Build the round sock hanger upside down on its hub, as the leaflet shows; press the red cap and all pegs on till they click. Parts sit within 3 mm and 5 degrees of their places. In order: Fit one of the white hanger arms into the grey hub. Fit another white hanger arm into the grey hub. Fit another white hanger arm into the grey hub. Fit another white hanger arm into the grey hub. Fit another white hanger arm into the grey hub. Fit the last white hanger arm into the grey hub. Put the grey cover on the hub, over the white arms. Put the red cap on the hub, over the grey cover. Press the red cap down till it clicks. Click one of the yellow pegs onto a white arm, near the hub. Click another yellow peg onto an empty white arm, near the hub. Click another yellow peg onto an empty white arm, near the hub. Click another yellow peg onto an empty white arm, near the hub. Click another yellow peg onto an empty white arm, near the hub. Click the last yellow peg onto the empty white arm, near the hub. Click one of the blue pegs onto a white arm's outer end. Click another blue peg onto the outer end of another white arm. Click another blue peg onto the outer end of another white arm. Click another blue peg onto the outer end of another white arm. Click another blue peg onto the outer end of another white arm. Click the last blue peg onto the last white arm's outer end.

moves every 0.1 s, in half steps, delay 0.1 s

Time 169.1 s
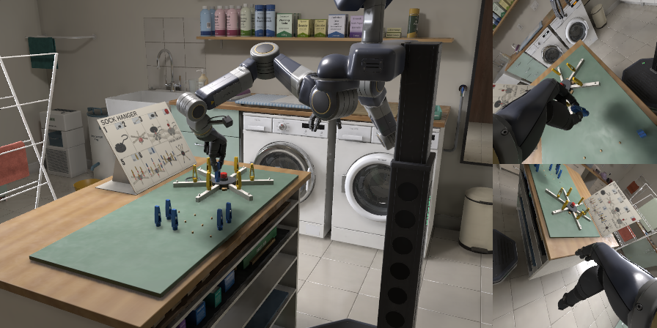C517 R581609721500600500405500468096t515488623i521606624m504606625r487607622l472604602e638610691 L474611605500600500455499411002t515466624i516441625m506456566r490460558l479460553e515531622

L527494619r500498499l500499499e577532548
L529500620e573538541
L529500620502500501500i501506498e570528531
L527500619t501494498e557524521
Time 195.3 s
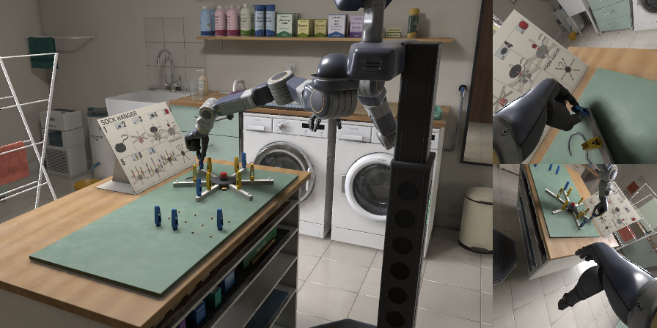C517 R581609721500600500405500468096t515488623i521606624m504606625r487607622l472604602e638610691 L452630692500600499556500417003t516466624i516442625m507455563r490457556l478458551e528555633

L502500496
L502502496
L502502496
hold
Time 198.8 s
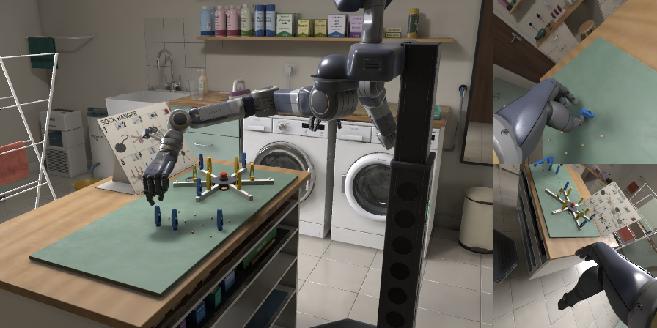C517 R581608721500600500405500468096t515488623i521606624m504606625r487607622l472604602e638610691 L430626570500600499545500589013t515473625i515433626m506457574r490460566l479461560e514565625

hold
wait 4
L501500498
hold
hold
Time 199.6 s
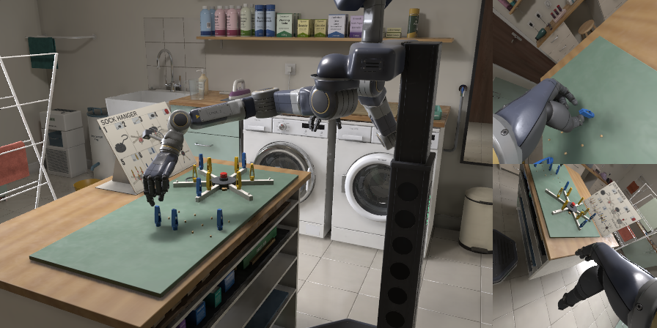C517 R581609721500600500405500468096t515488623i521606624m504606625r487607622l472604602e638610691 L430626570500600499545501589013t515473625i515433626m506457574r490460566l479461560e514565625

L499506497
L499516497502500501500
L502528496
L502536496t500495500i501506500
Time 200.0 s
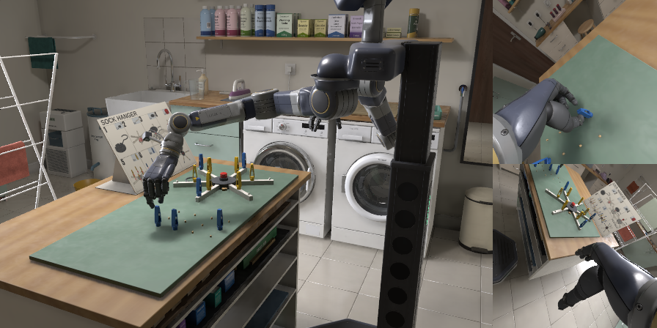C517 R581609721500600500405500468096t515488623i521606624m504606625r487607622l472604602e638610691 L430629570500600500545500589013t515473625i515433626m506457574r490460566l479461560e514566624

L501532498t500494500i501507500
L501522498i501507500
Lt500495500i501507500
L502502496t500495500i501507500
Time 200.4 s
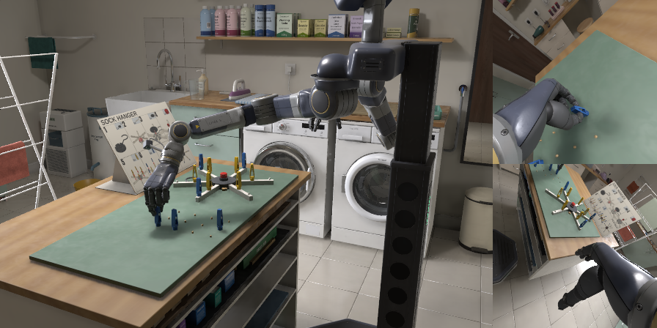C517 R581609721500600500405500468096t515488623i521606624m504606625r487607622l472604602e638610691 L430635570500600500545500589004t515467625i516440626m506457574r490460566l479461560e514571623

Lt500498499i500504499
Lt501493498i501507497m500500499r500499499l500499498
L501502498501500498500t501489496i502511495m500500497r500500497l500500497
Lt501487496
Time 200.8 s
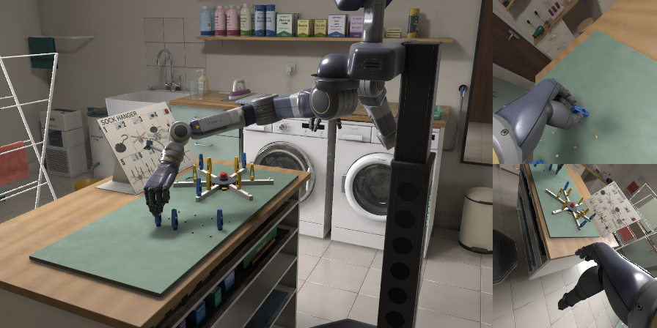C517 R581609721500600500405500468096t515488623i521606624m504606625r487607622l472604602e638610691 L430635570500600500545500589002t515467625i516442626m506456573r490460565l479461558e514571623

Lt501487496i502512496m500500497r500500497l501500497
L501496498t501489496i501512496m500500497r500500497
L501484498t501490497i501511497m500500497r500500497l501499497e496484503
L500468504500502500500i501510497m500500497r500500497
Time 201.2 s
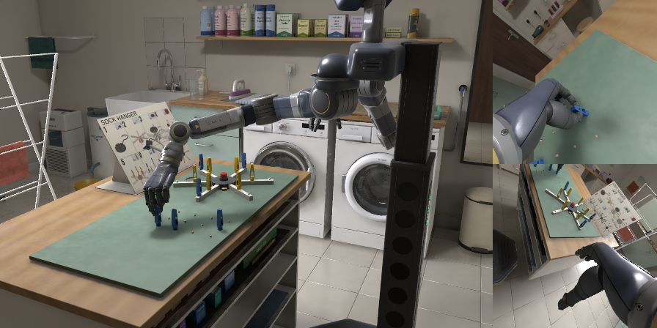C517 R581609721500600500405500468096t515488623i521606624m504606625r487607622l472604602e638610691 L430634570501600500545500589002t515466624i516442626m507456569r491460562l479461556e514570623

L502448526500510500500t501491498m500500497r500500497l500500498
L504436552500518500500i501509497m500500497l500500498
L505450584500530500500m500500497r499499498e545470531
L507472610500538500500t501491497l500499499e549472531
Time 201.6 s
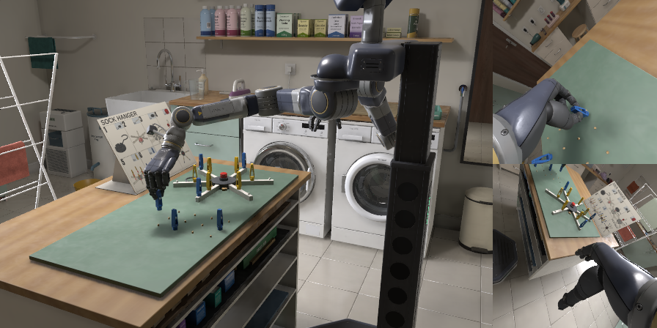C517 R581608721500600500405500468096t515488623i521606624m504606625r487607622l472604602e638610691 L430623578500600500554500584002t515466625i516442626m507456566r491460559l479460553e517564627

L506488624500542500500m500499498
L505496625500544500500
L504500624500546500500t501492498i501508497r500498499l500499499e539492516
L505500625502546501500e534486513
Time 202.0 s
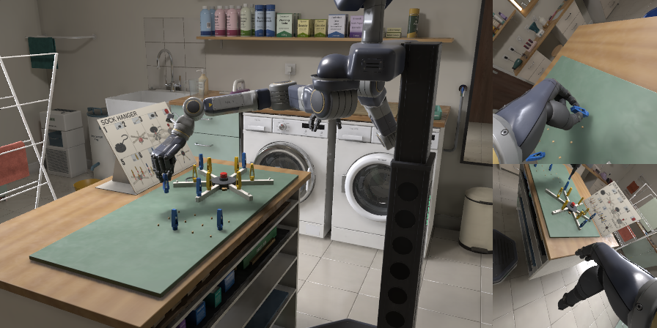C517 R581609721500600500405500468096t515488623i521606624m504606625r487607622l472604602e638610691 L431621610501600499581500559003t515466624i516442626m507455564r490459558l479459552e530560634

L507498626503544499500e525494509
L507500626501544498500e518500505
L505502623500544500500m500500501l500500501e510494503
L506502616502542501500e499496502
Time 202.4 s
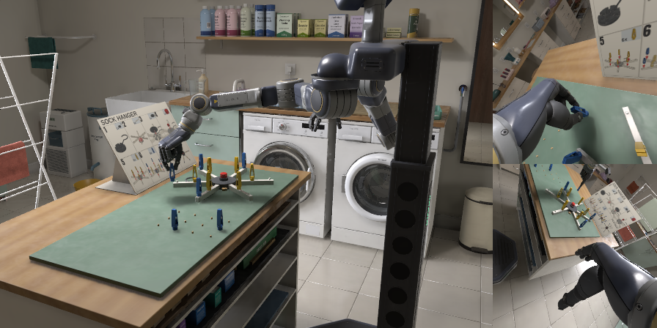C517 R581609721500600500405500468096t515488623i521606624m504606625r487607622l472604602e638610690 L432621635501600499595499532003t515467625i516442626m507455564r490458557l478458551e534559635

L505510593502532501500e496502498
L504522565502524501500e493510496
L501526532e491518495
L500522509503504499500
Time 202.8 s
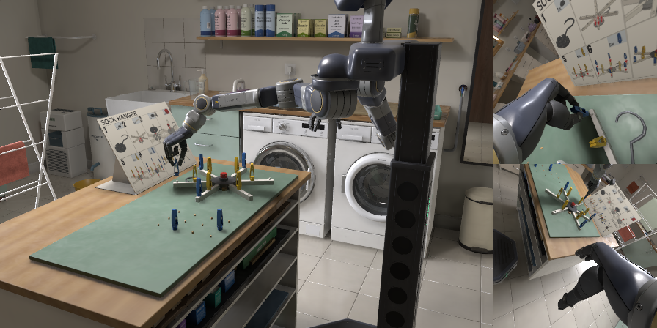C517 R581609721500600500405500468096t515488623i521606624m504606625r487607622l472604602e638610691 L433625654501600499600500510003t515466625i516442626m507455565r490458557l478458552e533561635

L500512500
hold
hold
L502498496
hold
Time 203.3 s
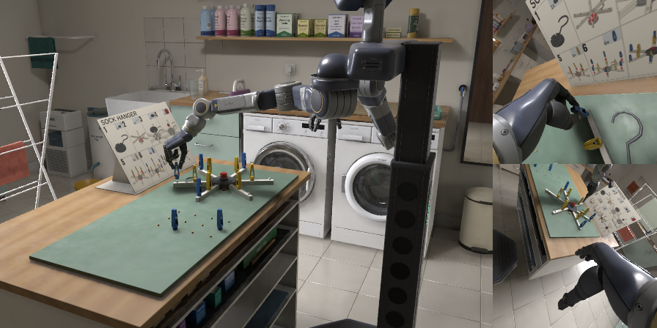C517 R581609721500600500405500468096t515488623i521606624m504606625r487607622l472604602e638610691 L433627654501600500600499509003t515466625i516442626m507455565r490458557l478458552e533562634

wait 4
L502498496
hold
hold
L502500496499502502500
L502502496
L502502496
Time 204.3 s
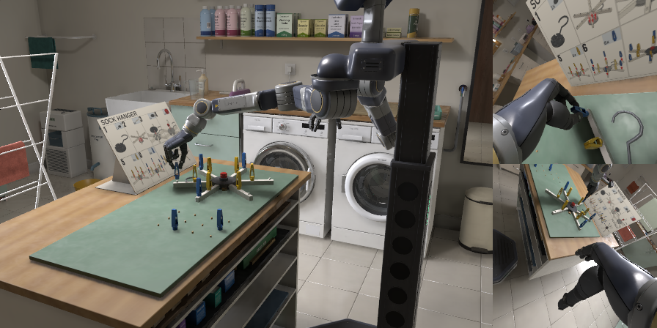C517 R581609721500600500405500468096t515488623i521606624m504606625r487607622l472604602e638610691 L433627654500600499600500508003t515466625i516442626m507455565r490458557l478458552e534562635

L500504496
L500504496
L500504496
L502504496
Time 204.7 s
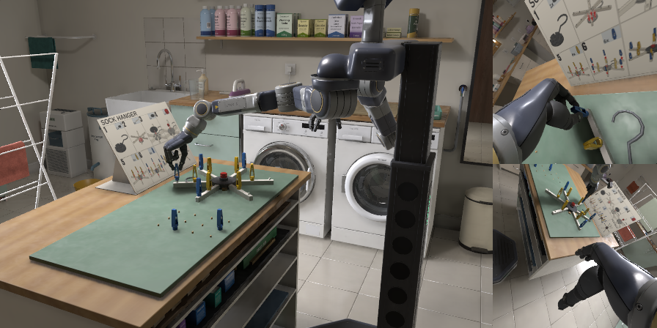C517 R581609721500600500405500468096t515488623i521606624m504606625r487607622l472604602e638610691 L433628654500600499600500508003t515466624i516442626m507455565r490458557l478458552e533563634

L501506498
hold
hold
hold
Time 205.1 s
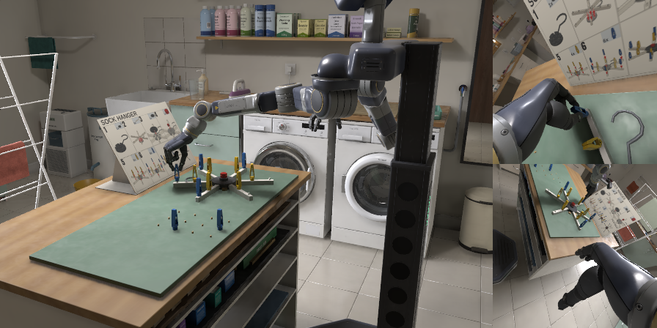C517 R581609721500600500405500468096t515488623i521606624m504606625r487607622l472604602e638610691 L433629654500600499600500508003t515466624i516442626m507455565r490458557l478458552e533563634

L502510496t502487496i502511496
L502516496t502486496i502513496m500500499l501500499
L502522496r500499499
L503526495l500500499
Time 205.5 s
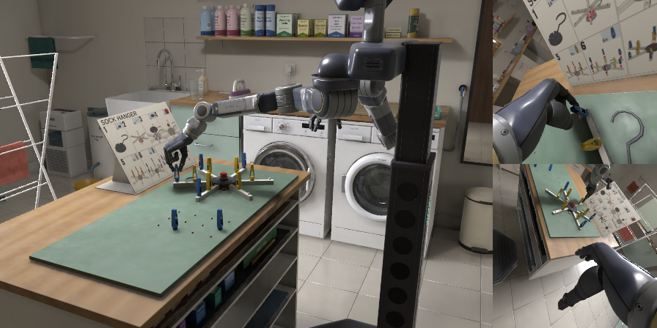C517 R581609721500600500405499468096t515488623i521606624m504606625r487607622l472604602e638610691 L433630654499600500600501508002t515466624i516442626m507455564r490458557l478458552e533564634

L501524494499500497500m500500499
hold
L503508495
L503502495
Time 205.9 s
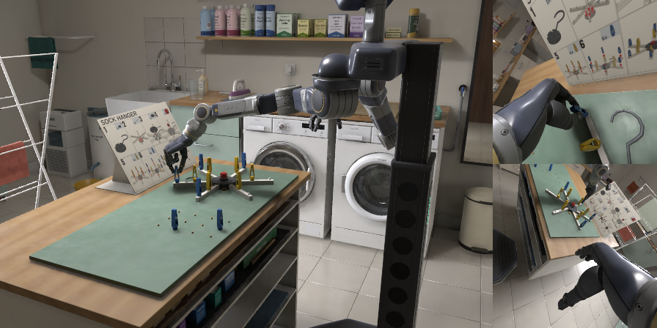C517 R581609721499600500405499468096t515488623i521606624m504606625r487607622l472604602e638610691 L433631654500600499600500508002t515466624i516442626m507455563r490457556l478458551e533565634

L502502496
hold
hold
L502500496
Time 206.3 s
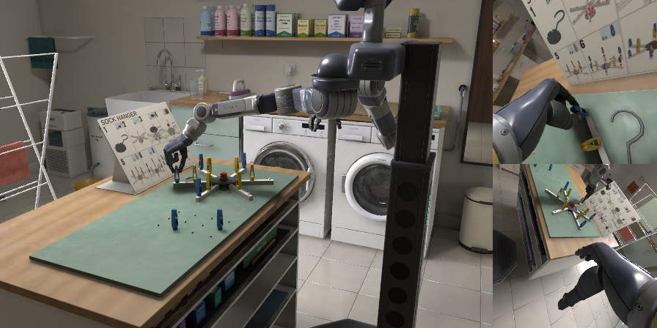C517 R581609721500600500405500468096t515488623i521606624m504606625r487607622l472604602e638610691 L433631654500600499600500508002t515466624i516442626m507455563r490457556l478458551e533564634

L501496498500502500500
hold
L502498501500502500500
hold
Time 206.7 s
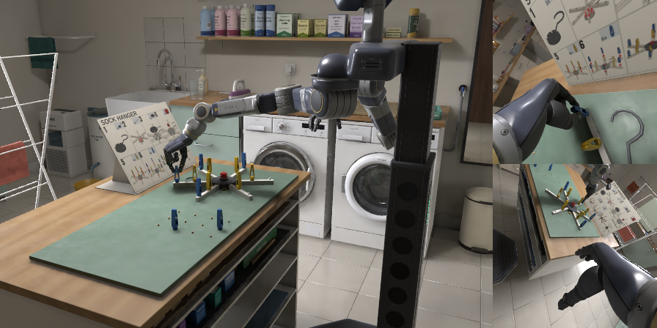C517 R581609721500600500405500468096t515488623i521606624m504606625r487607622l472604602e638610691 L433630654500600499600500507002t515466625i516442626m507455563r490457556l478458551e533564634

hold
L500500496
L500502496
hold
L501502498
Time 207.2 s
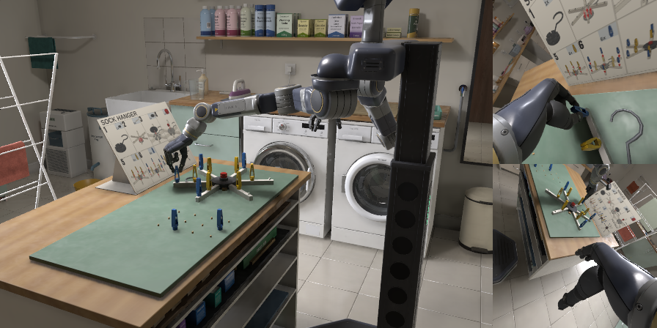C517 R581609721500600500405500468096t515488623i521606624m504606625r487607622l472604602e638610691 L433631654500600499600500506002t515466625i516442626m507455563r490457556l478458551e533564634

hold
L502502496
Lt501491497i502509497
L502504496t500497499i500503499
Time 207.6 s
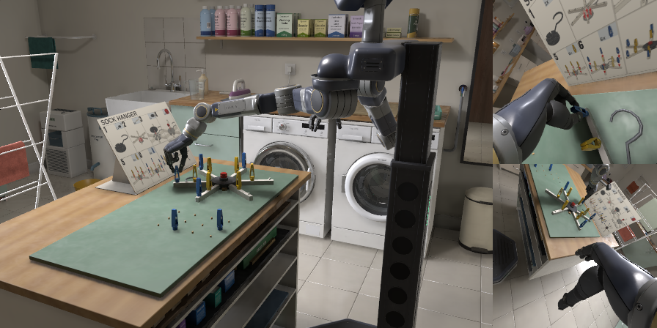C517 R581609721500600500405500468096t515488623i521606624m504606625r487607622l472604602e638610691 L433631655500600499600500507002t515466625i516442626m507455563r490457556l478458551e533564634

Lt500501500i500499500
Lt500502500i499498500
L502500496t500501500i500499500
L501488494t500502500i500499500e499486502
L502472488500498500500t500506500i499493500m500500502r500501501l500501501
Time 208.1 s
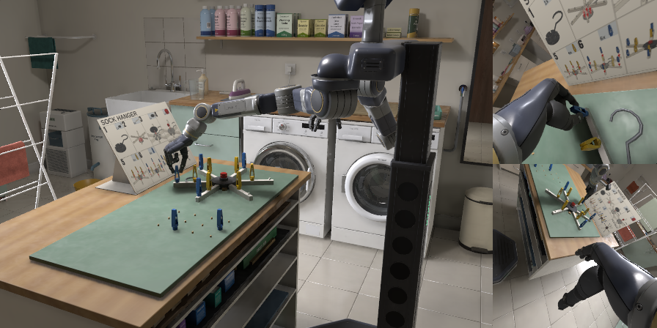C517 R581609721500600500405500468096t515488623i521606624m504606625r487607622l472604602e638610691 L433631654500600499600500507006t515468625i515440626m507455563r490457556l478458551e533565634

L505458469500490500500t500506500i499492499m500500504r500500503l500500503
L507454445502482501500t500503500i499494500m500501504r500501504l501501503
L510466417502474501500i500498500m500503505r500501503l501501506e514480508
L511484395500466500500m500502505r500503504e513490505
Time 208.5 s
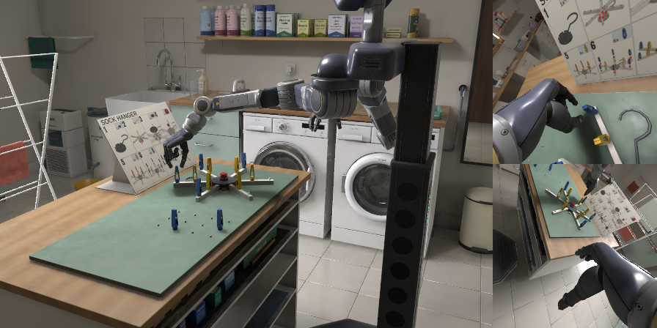C517 R581609721500600500405500468096t515488623i521606624m504606625r487607622l472604602e638610691 L434623648500600500599500514014t515474625i515433625m507455566r490457559l478459553e536560635

L513496382498462499500m499500503r500502504l500500503e508498502
L514498380500462500500m499500502l500500502
L514500380500462500500m500500502r500500502
L514500380500462500500m500500502r500500502e490506497
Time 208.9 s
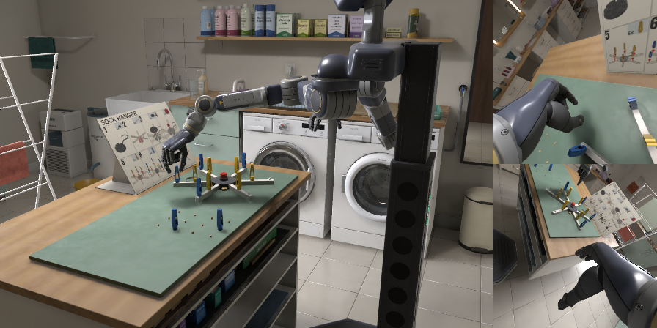C517 R581609721500600500405500468096t515488623i521606624m504606625r487607622l472604602e638610691 L437621621500600500590500543013t515473625i515433626m506458571r490460564l478460558e538559636

L514498380500462500500m500500502r500500502l501501501e482502495
L514498380498462499500m500499502e472502492
L512500380498462499500e467508489
L514500380500462500500e462510486
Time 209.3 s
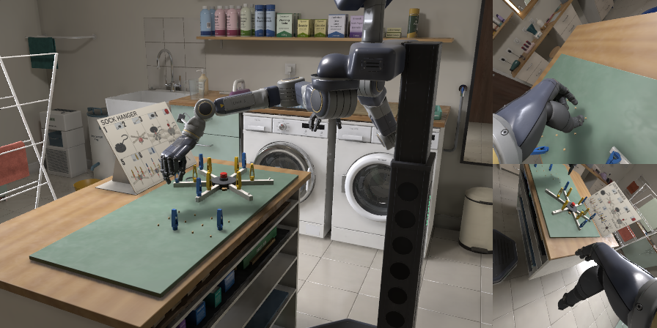C517 R581609721500600500405500468096t515488623i521606624m504606625r487607622l472604602e638610691 L439621598500600500576500565013t515473625i515433626m506458573r490460566l479461560e534558635

L515500383500462500500e457508484
L514502389500464500500e453506482
L511510408500470500500e455512478
L507520431500478500500e467514482
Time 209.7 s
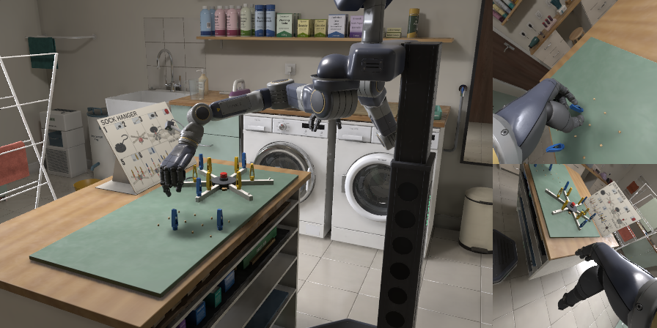C517 R581609721500600500405500468096t515488623i521606624m504606625r487607622l472604602e638610691 L442622570500600500552500585013t515473625i515433626m506457574r490460566l479461560e523560631

L506522460498488499500
L503520481498494499500
L501510494
hold
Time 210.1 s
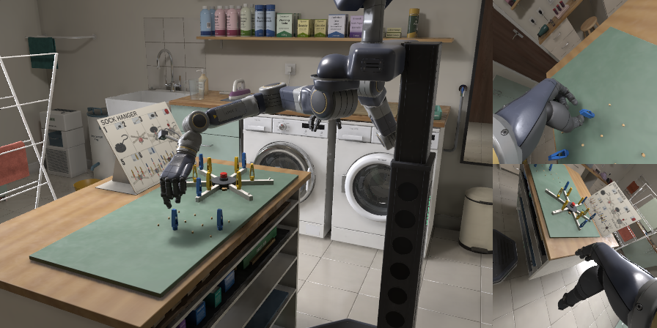C517 R581609721500600500405500468096t515488623i521606624m504606625r487607622l472604602e638610691 L443626563501600500545500589013t515473625i515433626m506457574r490460566l479461560e520563629

hold
hold
L501506498
L501516498
L501530498
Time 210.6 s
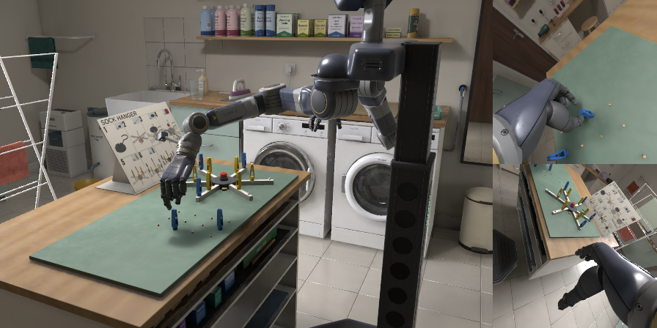C517 R581609721500600500405500468096t515488623i521606624m504606625r487607622l472604602e638610691 L443627563500600500545500590013t515473625i515433626m506457574r490460566l479461560e520563629

L502536496t500495500i500506500
L502530496502500501500t500494500i500507500
L502520496i501507500
L501510498t500495500i501507500
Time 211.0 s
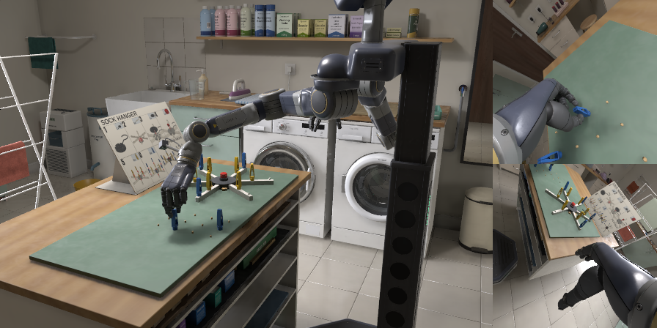C517 R581609721500600500405500468096t515488623i521606624m504606625r487607622l472604602e638610691 L443634563500600500545500589006t515468625i515438626m506457574r490460566l479461560e520568628

Lt500495500i501507500
Lt500499499i500503499
Lt501495498i501507497r500500499l500500499
Lt501490497i502510496m500500497r500500497l500500497
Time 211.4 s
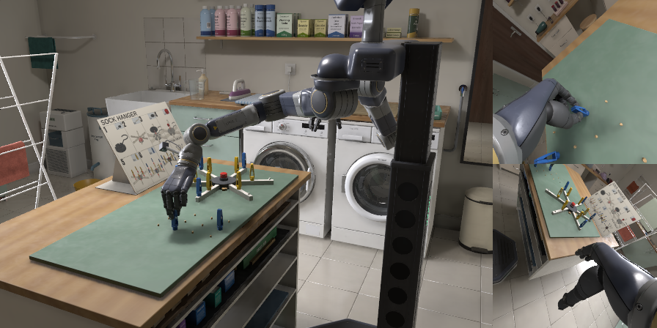C517 R581609721500600500405500468096t515488623i521606624m504606625r487607622l472604602e638610691 L443635563500600500545500590003t515467625i516442626m506457574r490460566l479461560e520568628

Lt501487496i502512496
Lt501488496i502510496m500500497r500500497l501500497
Lt501490497i501510497m500500497r500500497l501499497e506526497
Lt501492498i501509497m500500497e515560490
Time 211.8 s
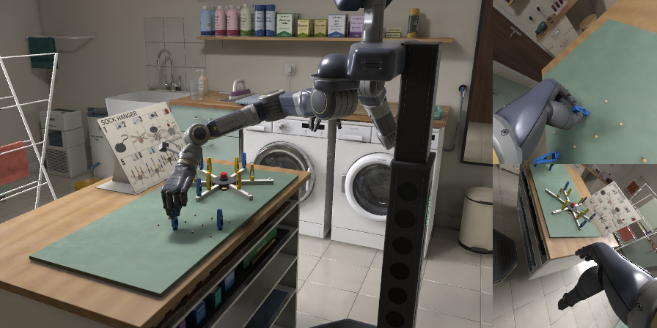C517 R581609721500600500405500468096t515488623i521606624m504606625r487607622l472604602e638610691 L443635563500600500545500589002t515466624i516442626m507457571r490460563l479461557e520568628

Lm500500497r500500497l500500498e517572484
Li501508497m500500497r500500497l500500498e516572479
Lt501492498m500500497l500500498e515572472
L500500496m500500497r500499498l500499498e513570466
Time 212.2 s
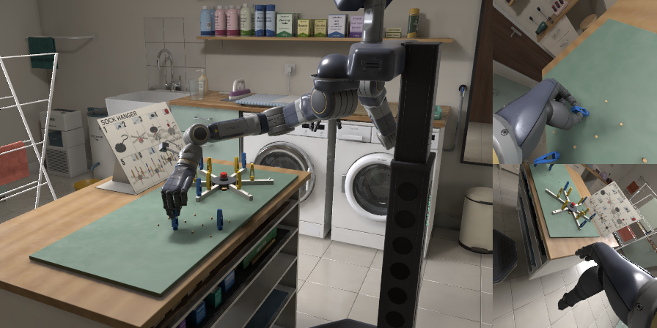C517 R581609721500600500405500468096t515488623i521606624m504606625r487607622l472604602e638610691 L443635563500600500545500590002t515467624i516443626m507456568r491460559l479460554e524583625

L500500496i501507498e509566462
Le509564457
Lt501493498m500499499r499498500l500499500e507560454
L501492498t501493498e501540464
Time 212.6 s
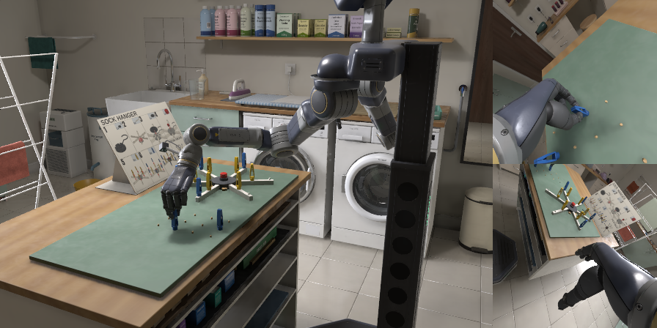C517 R581609721500600500405500468096t515488623i521606624m504606625r487607622l472604602e638610691 L443635563500600500545500589002t515466624i516442626m507456565r491459557l479459552e527598616

L503480499
L509458509500504500500
L522430527500510500500
L542424549500516500500
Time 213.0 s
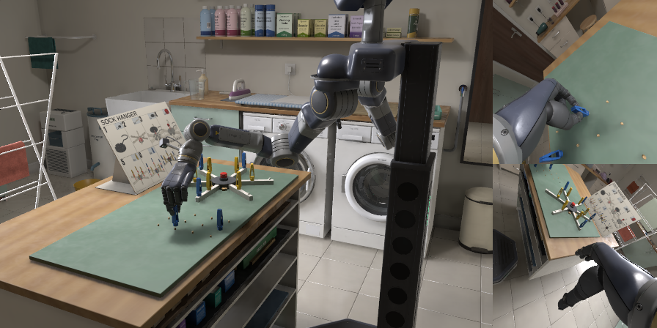C517 R581608721500600500405500468096t515488623i521606624m504606625r487607622l472604602e638610691 L444630564500600500546500589003t515466624i516442626m507455564r490458558l478459552e527602613

L560436571500524500500
L572458586501528498500e578506524
L577480593501530498500e592514515
L577494593501532498500e595520501
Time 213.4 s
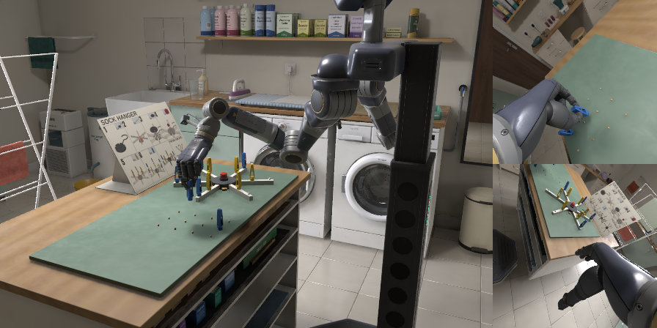C517 R581609721500600500405500468096t515488623i521606624m504606625r487607622l472604602e638610691 L456616579500600500560500580003t515466624i516442626m507455564r490458558l478459552e539601618

L577500593501532498500e592522488
L577502593501532498500e587520481
L578502596501532498500e580516477
L578500596501532498500e572512475
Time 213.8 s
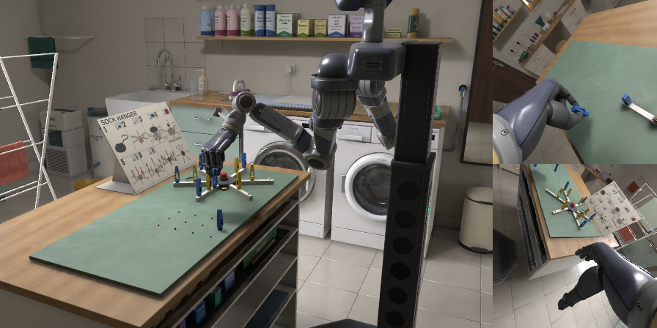C517 R581609721500600500405500468096t515488623i521606624m504606625r487607622l472604602e638610691 L473616601500600500577500563003t515466624i516442626m507455564r490458558l478459552e559606616

L578500596501530498500e563510475
L576500595500530500500e556506476
L576500595501532498500e550502479
L578500596501532498500e542498484
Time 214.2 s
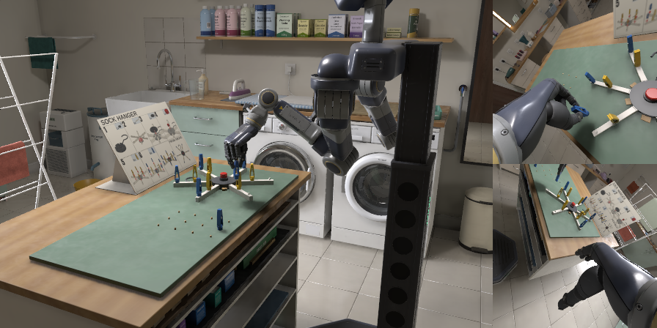C517 R581609721500600500405500468096t515488623i521606624m504606625r487607622l472604602e638610691 L490616622500600500590500543003t515466624i516442626m507455564r490458558l478459552e574609610

L578500596501532498500e538494489
L577504593501532498500e529496488
L573514592501530498500e519502485
L563530577501526498500
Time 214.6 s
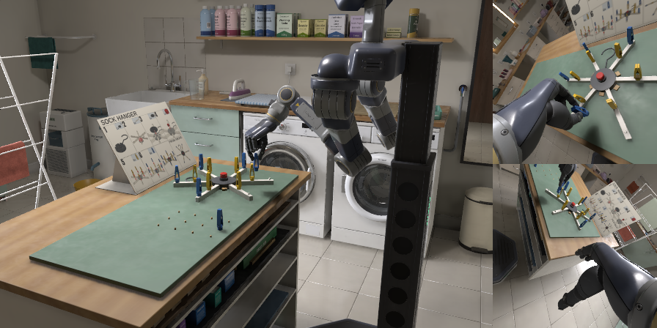C517 R581609721500600500405500468096t515488623i521606624m504606625r487607622l472604602e638610691 L507616644500600500598500520003t515466624i516442626m507455564r490458558l478459552e582608607

L547542557500520500500
L529544534502512501500
L513534514
L504518502
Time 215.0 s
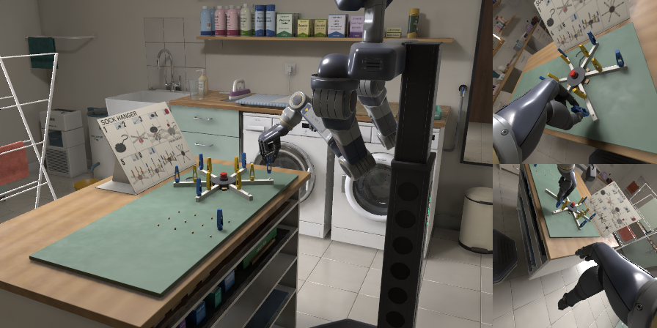C517 R581609721500600500405500468096t515488623i521606624m504606625r487607622l472604602e638610691 L518625658500600499600500505003t515466624i516442626m507455564r490458558l478459552e584611602

L501506498
L502500496501500498500
hold
hold
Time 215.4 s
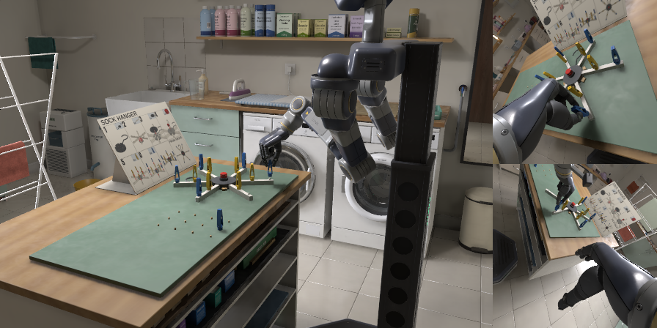C517 R581609721500600500405500468096t515488623i521606624m504606625r487607622l472604602e638610691 L518627658501600500600499504003t515466624i516442626m507455564r490458558l478459552e584611601

hold
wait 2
L498500499
hold
L499502497
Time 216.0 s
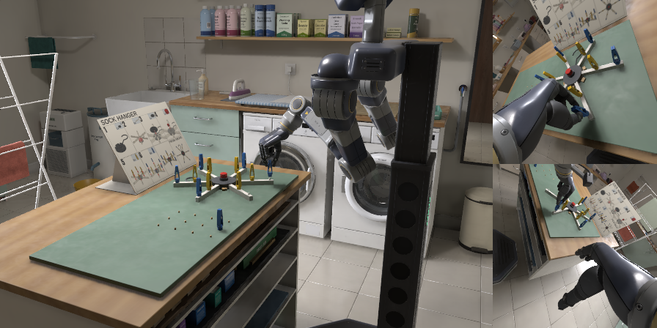C517 R581609721500600500405500468096t515488623i521606624m504606625r487607622l472604602e638610691 L518627658501600500600499505003t515466624i516442626m507455564r490458558l478459552e584611601

L499504497
L499506497
L500506496
L500506496
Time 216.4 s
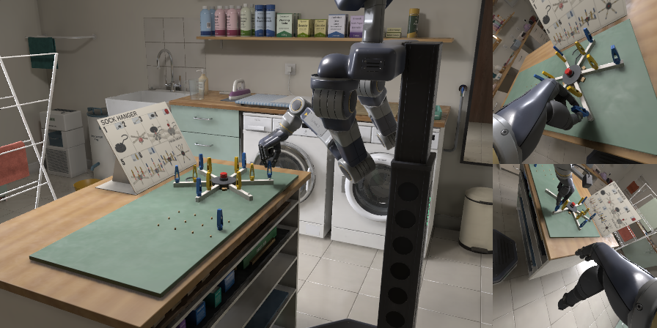C517 R581609721500600500405500468096t515488623i521606624m504606625r487607622l472604602e638610691 L517628658501600500600499505003t515466624i516442626m507455564r490458558l478459552e583612601

L501504498
hold
L501502498
hold
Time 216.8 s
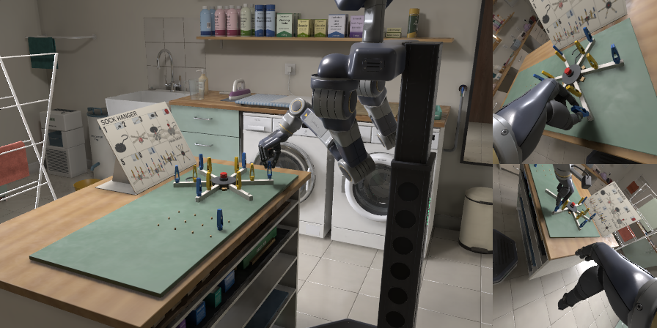C517 R581609721500600500405500468096t515488623i521606624m504606625r487607622l472604602e638610691 L518629658501600500600499505003t515466624i516442626m507455564r490458558l478459552e583612601

hold
L502508496t502489496i502511496
L502516496t502487496i502513496r500499499l500500499
L502522496m500500499
L500524496
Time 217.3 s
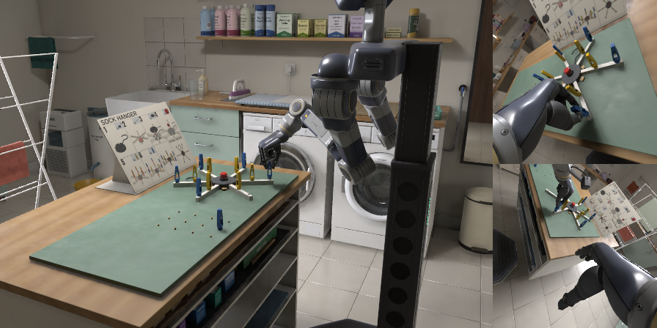C517 R581608721500600500405500468096t515488623i521606624m504606625r487607622l472604602e638610691 L518630658501600501600499505002t515466624i516442626m507455564r490457557l478459552e583613600

L499522497i502513495r500500499
L501514498
L501506498
L499500497
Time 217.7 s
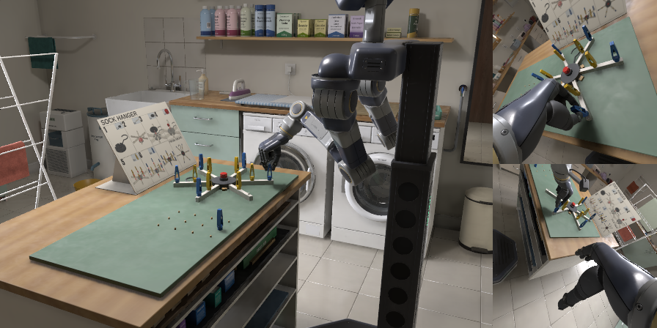C517 R581608721499600500405499468096t515488623i521606624m504606625r487607622l472604602e638610691 L518631658500600501600500505002t515466624i516443625m507455563r490457556l478459551e583613599

L499500497
hold
hold
L501498498
L500494500499498502500t502488496i502512496
